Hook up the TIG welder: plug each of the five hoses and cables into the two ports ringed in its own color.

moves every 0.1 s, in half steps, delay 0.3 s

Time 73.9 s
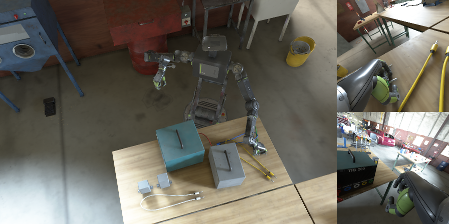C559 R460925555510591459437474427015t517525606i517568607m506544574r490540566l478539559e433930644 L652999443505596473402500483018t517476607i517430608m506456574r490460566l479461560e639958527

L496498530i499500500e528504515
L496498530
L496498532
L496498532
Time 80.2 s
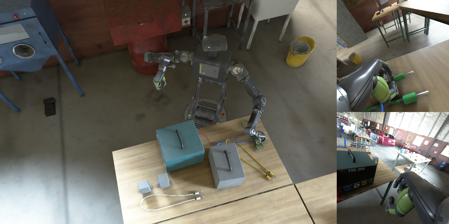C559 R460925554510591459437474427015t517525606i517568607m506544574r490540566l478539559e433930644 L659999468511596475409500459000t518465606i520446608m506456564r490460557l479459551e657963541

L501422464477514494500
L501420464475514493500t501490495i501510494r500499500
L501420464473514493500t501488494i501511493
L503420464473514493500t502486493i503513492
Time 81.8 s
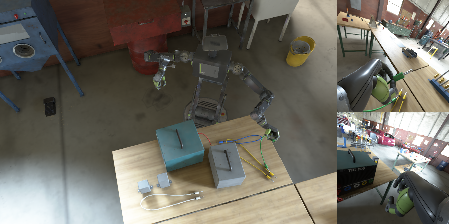C559 R461925554510591459437474427015t517525606i517568607m506544574r490540566l478539559e433930644 L659938441503555416400498495000t518464606i519447608m507455563r490457556l479459551e667945539

L493396505473510501500e503478496
L493396505473512501500e499480494
L493394507475512502500e496482491
L493394507475510502500
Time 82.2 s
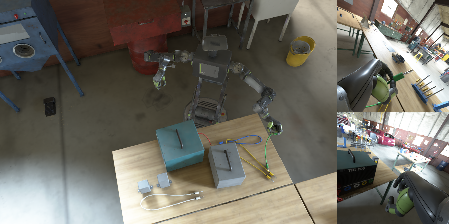C559 R461925554510591459437474427015t517525606i517568607m506544574r490540566l478539559e433930644 L657915442496538408400497504000t518464606i519447608m507455563r490457556l479459551e669939539

L493396505473510501500
L491396504473512501500
L493398505475510502500
L495418507482506501500e486478485
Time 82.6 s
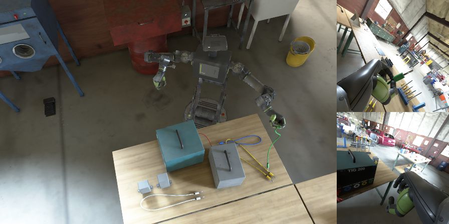C559 R461925554510591459437474427015t517525606i517568607m506544574r490540566l478539559e433930644 L655892443488520403401498512000t518464606i519447608m507455563r490457556l479459551e668935537

L499444508488502500500
L501470506494500501500
hold
L500498502
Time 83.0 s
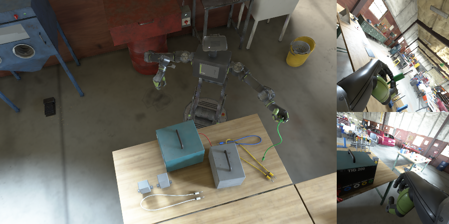C559 R460925554510591459437474427015t517525606i517568607m506544574r490540566l478539559e433930644 L654872443482505402402500518000t518464606i519447608m507455563r490457556l479459551e664931533

L500498502498500500500
hold
hold
hold
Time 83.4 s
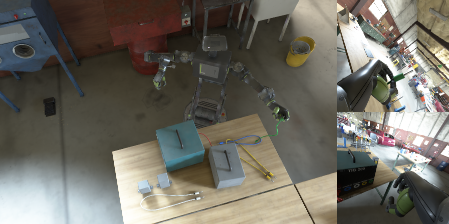C559 R461925554510591459437474427015t517525606i517568607m506544574r490540566l478539559e433930644 L654870443482503402402500518000t518464606i519447608m507455563r490457556l479459551e664930532

hold
hold
hold
hold
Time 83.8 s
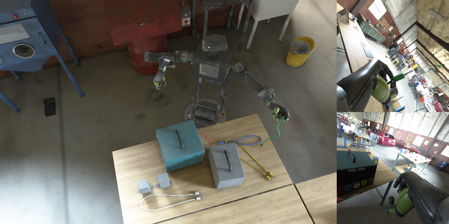C559 R461925554510591459437474427015t517525606i517568607m506544574r490540566l478539559e433930644 L654870443482503402402500518000t518464606i519447608m507455563r490457556l479459551e664930533

L499498504
hold
hold
hold
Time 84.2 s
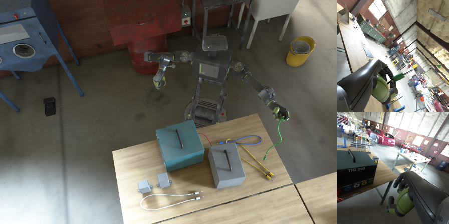C559 R461925554510591459437474427015t517525606i517568607m506544574r490540566l478539559e433930644 L654870443482503402402500518000t518464606i519447608m507455563r490457556l479459551e664930533

hold
hold
hold
hold
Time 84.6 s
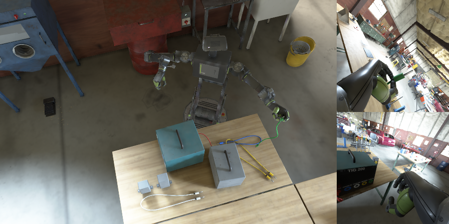C559 R461925554510591459437474427015t517525606i517568607m506544574r490540566l478539559e433930644 L654870443482503402402500518000t518464606i519447608m507455563r490457556l479459551e664930533

hold
hold
hold
hold
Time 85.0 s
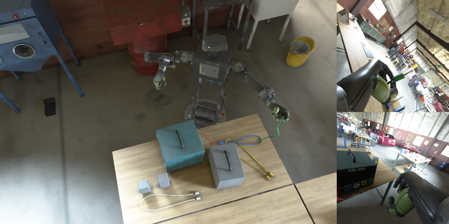C559 R461925554510591459437474427015t517525606i517568607m506544574r490540566l478539559e433930644 L654870443482503402402500518000t518464606i519447608m507455563r490457556l479459551e664930533

hold
hold
hold
hold
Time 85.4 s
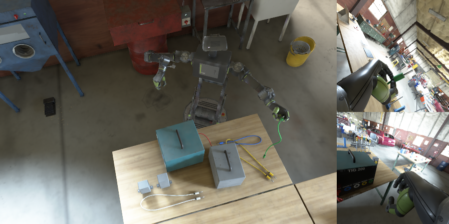C559 R461925554510591459437474427015t517525606i517568607m506544574r490540566l478539559e433930644 L654870443482503402402500518000t518464606i519447608m507455563r490457556l479459551e664930533

hold
hold
hold
hold
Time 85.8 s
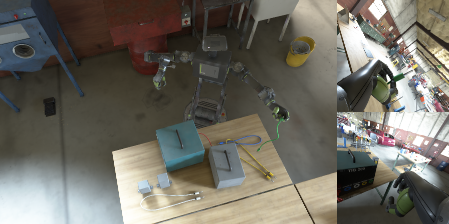C559 R461925554510591459437474427015t517525606i517568607m506544574r490540566l478539559e433930644 L654870443482503402402500518000t518464606i519447608m507455563r490457556l479459551e664930533

hold
hold
hold
hold
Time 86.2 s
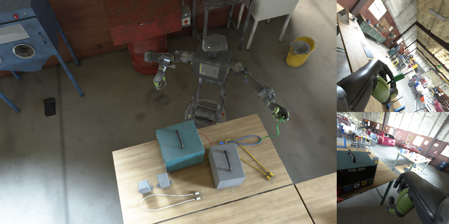C559 R461925554510591459437474427015t517525606i517568607m506544574r490540566l478539559e433930644 L654870443482503402402500518000t518464606i519447608m507455563r490457556l479459551e664930533

hold
hold
hold
hold
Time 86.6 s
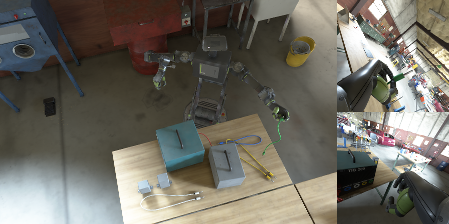C559 R461925554510591459437474427015t517525606i517568607m506544574r490540566l478539559e433930644 L654870443482503402402500518000t518464606i519447608m507455563r490457556l479459551e664930533

hold
hold
hold
hold
